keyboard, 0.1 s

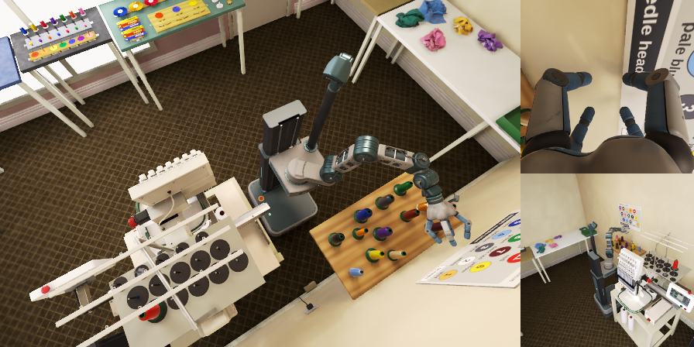R 802 1055 148, 39 30 -87, -56 -68 -48, 76, tips 0 -48 158, 47 0 157, 0 47 157, -48 0 157. Base. Camera 1338, 1 93 38, 100 -1 0

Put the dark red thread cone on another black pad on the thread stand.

> d17 f15 w11 k1 e1
